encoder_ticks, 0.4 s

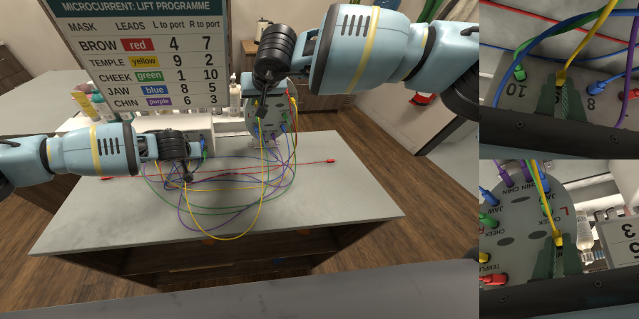R joints 131 25 -105 90 -108 68 -109, 644 -107 236, 64 1 -77, -1 100 0, 11. L joints 110 31 -106 99 45 -65 85, 614 136 50, 64 1 -77, -2 100 0, 11. Torso joints 456. Base. Camera 160 -8 487, 68 -7 -73, -10 -100 0
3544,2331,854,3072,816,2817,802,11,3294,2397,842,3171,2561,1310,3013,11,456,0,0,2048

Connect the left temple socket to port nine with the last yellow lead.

3532,2314,856,3024,816,2801,775,0,3289,2384,846,3127,2567,1332,2989,0,456,0,0,2048
